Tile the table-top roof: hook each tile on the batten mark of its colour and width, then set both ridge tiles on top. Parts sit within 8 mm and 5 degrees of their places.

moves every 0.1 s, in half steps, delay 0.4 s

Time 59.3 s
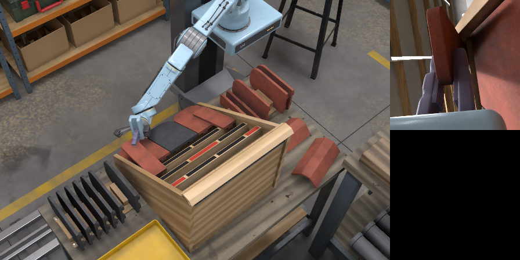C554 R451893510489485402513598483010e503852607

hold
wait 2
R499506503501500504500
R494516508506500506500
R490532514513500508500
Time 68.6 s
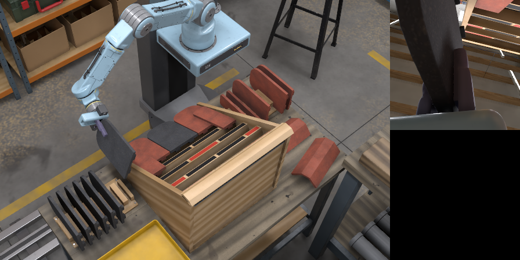C554 R431874514549519415573545552010e454811594

R601502536473502526500
R603504537471502527500
R603504537471502527500e530492488
R603504537471502527500e528498484
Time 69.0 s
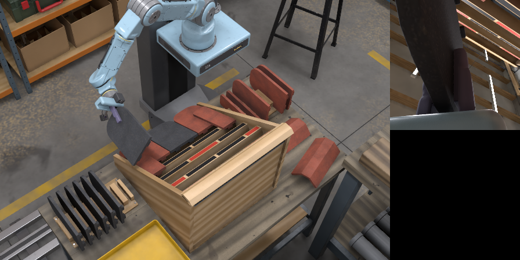C554 R447870525543510410561570537010e465798597

R602506535473502526500
R601508536472502524500
R597516533471502527500
R587526528471502527500
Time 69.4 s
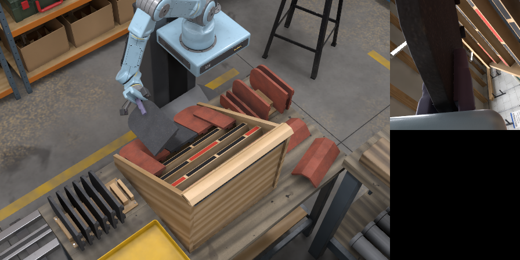C554 R466871533540501408547585522010e470795596

R577542521473502526500
R563554513476500523500
R545554502484500514500
R523542494491500505500
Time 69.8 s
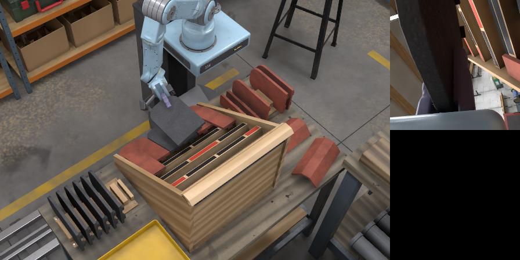C554 R487874541538491408529596503010e474797592

R509520495
R503506497
R500496500496500499500
R500496500
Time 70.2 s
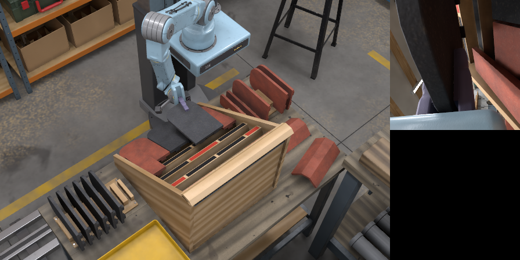C554 R501884544539483410513598487010e473812582

hold
R500498500
R498502501
R498508501496500499500
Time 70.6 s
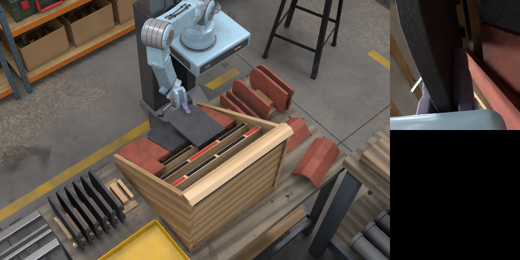C554 R502887543539482410512598486010e472816580

R498514501
R497518503
R496514506
R494508506496500499500
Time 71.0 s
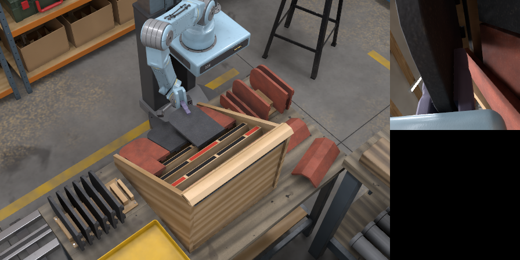C554 R502888543539482410512598485010e472816580

hold
hold
hold
hold
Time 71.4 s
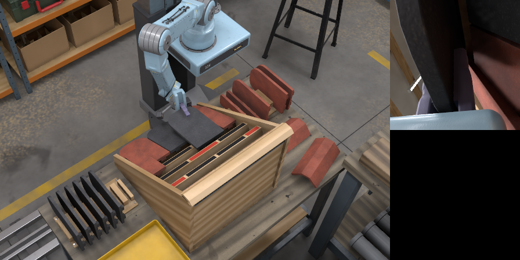C554 R501892544539481410512598484010e469822579

R499500503500500500510
R499500503500500500509
hold
hold
R499502503500500500500
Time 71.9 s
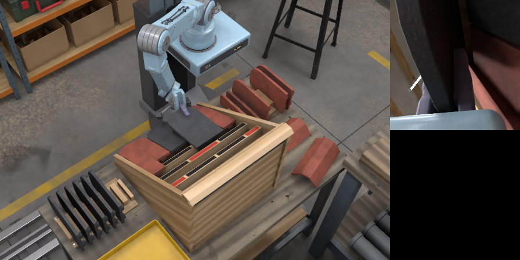C554 R501892544540481410511598484011e469822579

R492512509505500503500
R487524517509500508500
R481536525514500510500
R475544532516500511500e513514487
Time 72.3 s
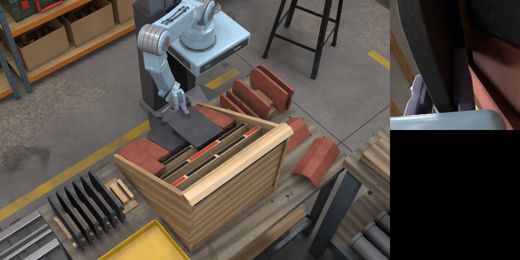C554 R501892544540481410511598484020e469822579

R473544534516500511500e507518489
R477538531511500509500
R478530528508500504500
R483522525508500497500
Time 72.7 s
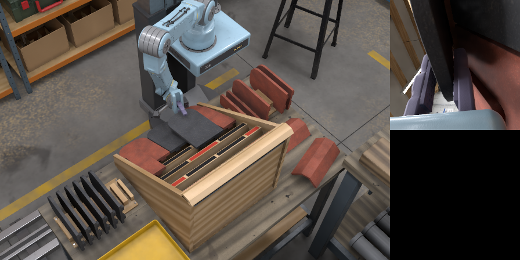C554 R498898548541490409506599492020e469823578

R490506514511500488500
R492496501515500480500
R484492491519500475500
R472492484522500472500
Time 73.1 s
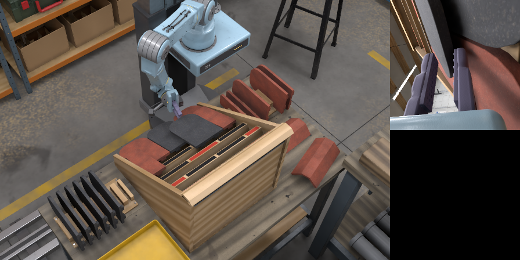C554 R492906555541500409502600500020e468829577

R459492478524500471500
R449494473524500471500
R436496466524500471500
R429498463522500472500e494482513
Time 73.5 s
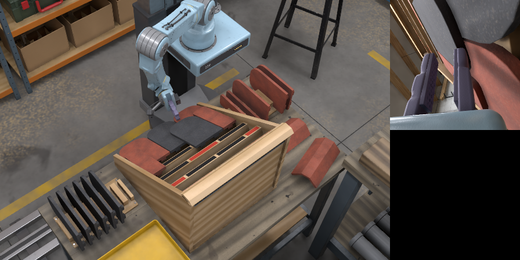C554 R490905554541504409517598512020e467826578

R426498461522500472500
R426496461522500472500
R424496462524500471500
R424498462525500473500
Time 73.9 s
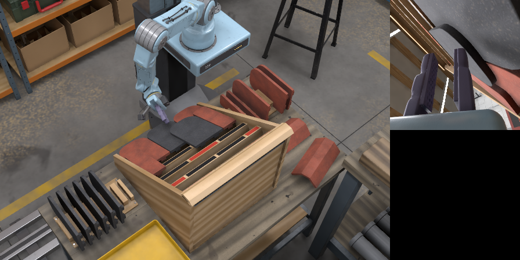C554 R478904548543511410537588529020e467819581

R426498461523500473500
R426498461522502472500
R426498461524502471500e475518508
R427498459525500473500e475524506
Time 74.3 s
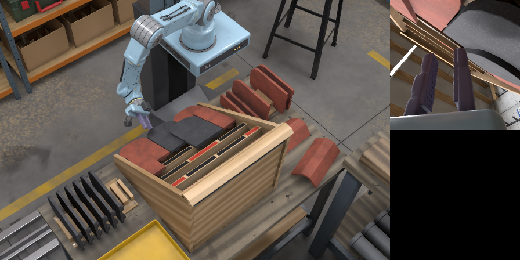C554 R462904539547517413555572543020e463817585

R429500458524500471500e469530508
R433500457522500472500e466538507
R435502452522500472500
R438504447522500472500
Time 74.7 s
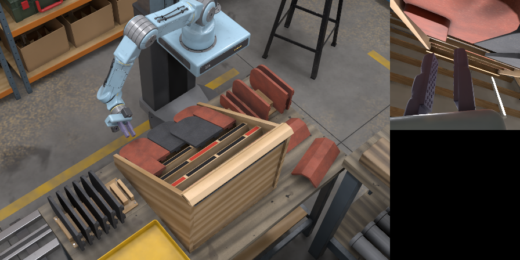C554 R446903530551522417568550554020e457820587

R444506447522502472500
R451508449521502474500
R462508456516500480500
R473506469512500485500
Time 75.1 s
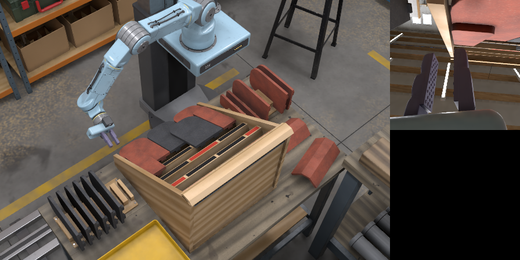C554 R431903520556524421575525561020e450829588

R486502484508502491500
hold
hold
hold
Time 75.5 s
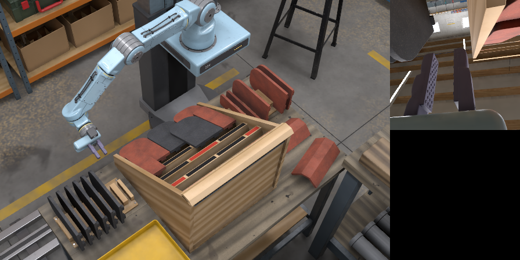C554 R421905509561525425577501563020e443846590

hold
B500498500
B500488500
B500473500
B500458500
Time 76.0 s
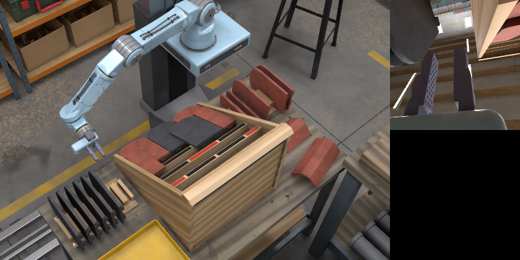C554 R421905508561526425578499563020e442847590

B499449501
B499447501
B499451500
B499461500
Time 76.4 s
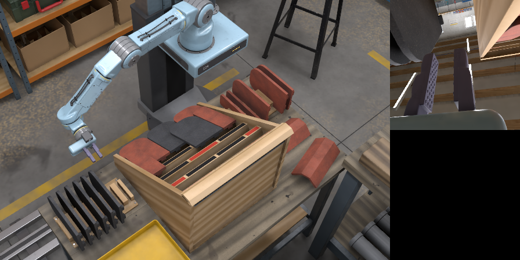C554 R415905503560525425578499562020e435847583

B500476500
R502498499
hold
hold
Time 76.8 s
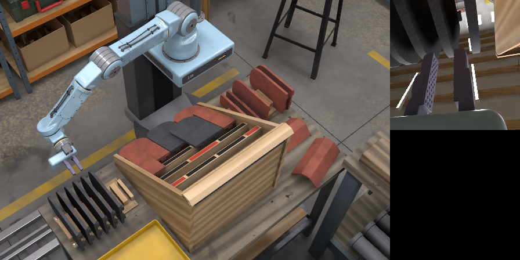C554 R398905489561526425578499563020e418847570

hold
hold
hold
R508504491
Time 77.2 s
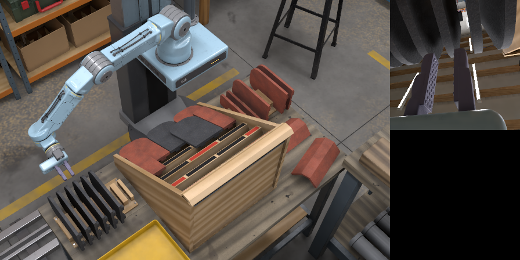C554 R395905487561525425578499563020e417847569

R515506480
R527510466
R534514455
R538516449
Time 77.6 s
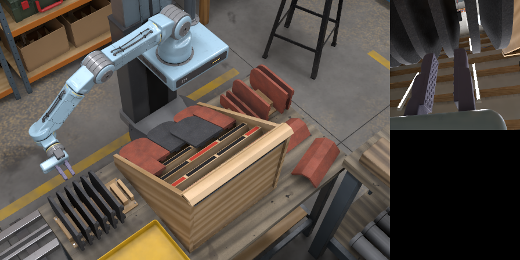C554 R395905487561525425578499563020e417847569

R537516452
R528512463
R519508475
R506504485498500501500
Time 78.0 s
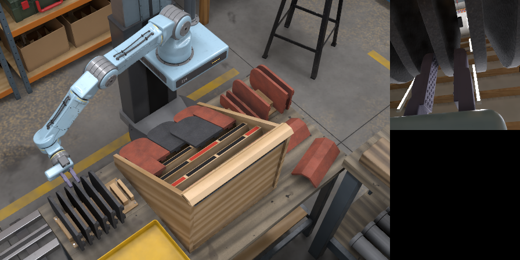C554 R403908477561525425578499563020e421852564

R497500492
hold
hold
R500500500500500500480
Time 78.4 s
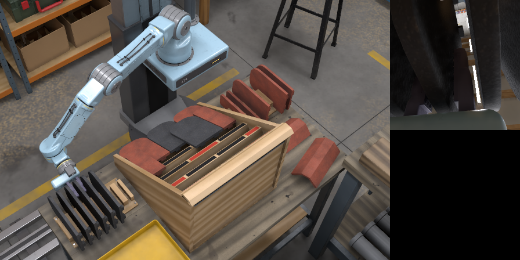C554 R407910471561525425578500563020e424857562

hold
hold
hold
hold
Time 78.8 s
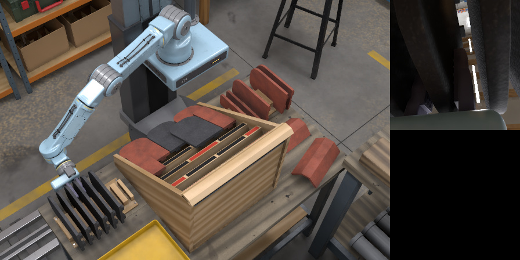C554 R407910471561525425578500563019e424857562

hold
hold
hold
R500484500
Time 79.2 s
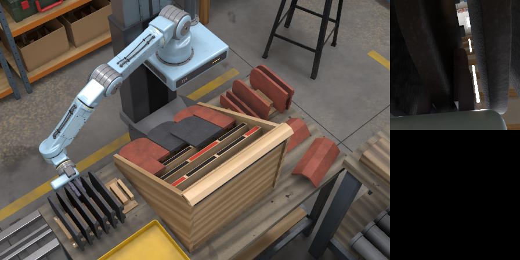C554 R407910471561525425578500563010e424857562

R500462500
R498432501
R496414506496500499500
R482408521492500503500
R470414537491500505500
R460420551490500508500
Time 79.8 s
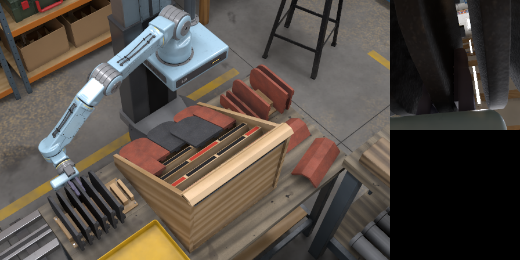C554 R406907471561526425578500563010e424854562

R458422558487502511500
R473428564482502515500
R496436565478502518500
R525450557476502523500
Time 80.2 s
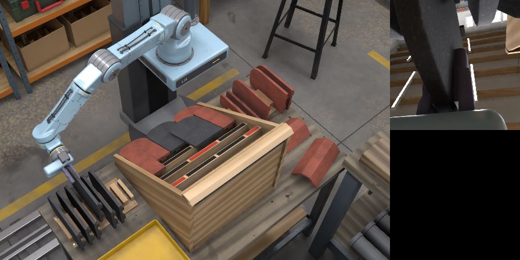C554 R403889475560526424578503563010e424838565

R549466547475502525500
R573484535472502524500e551436502
R582492530472502524500
R587498528473502526500
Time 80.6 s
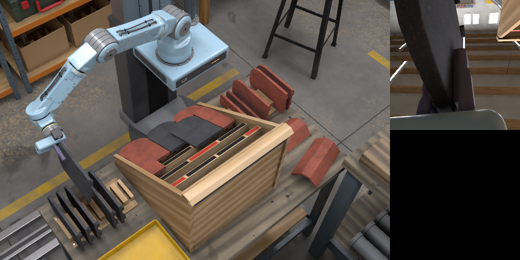C554 R397874489556524420577519560010e424819572

R585496528473502526500
R585496528472502524500
R585496528472502524500
R585496527472502524500
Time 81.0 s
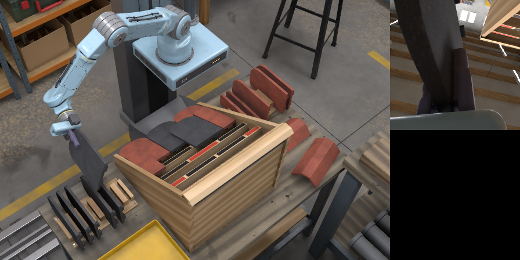C554 R410869498550518415573545552010e434804574

R587496528473502526500
R587496528473502526500e536486494
R583496529474502523500e533492491
R583496529474502523500
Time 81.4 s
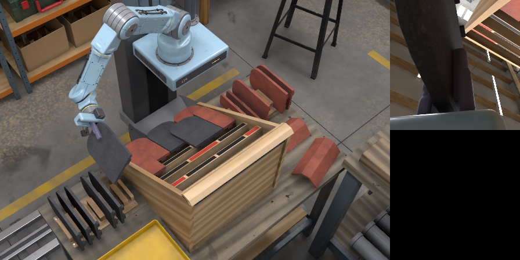C554 R431869505544510411561569538010e446794575

R583496527472502524500
R581500528473502526500
R579506528473502526500
R571520529472502524500
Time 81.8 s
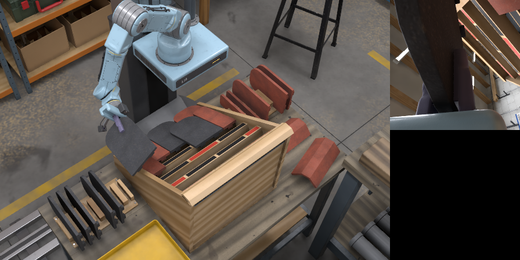C554 R447869511541502409549584524010e452792574

R559538525474502523500
R544560523476502523500
R530574520477502520500
R517564507485502511500
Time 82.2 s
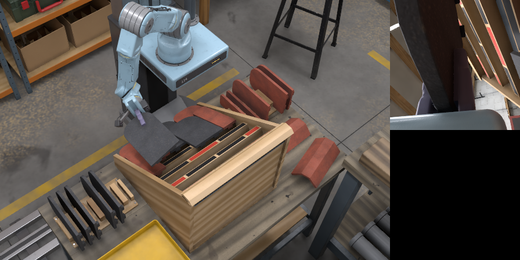C554 R465869518539492408531595505010e456793571

R511544494493500504500
R507520496
hold
hold
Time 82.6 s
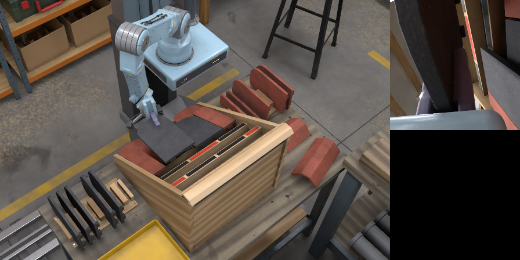C554 R475883523539483410513598487010e449813560

hold
R500502500496500499500
R500508500
R498514501495500497500
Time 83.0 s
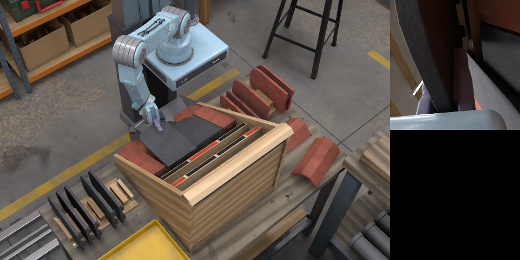C554 R476887522540483410512598486010e449816558

R499516503495500497500
R497514505
R496508508
R496502506
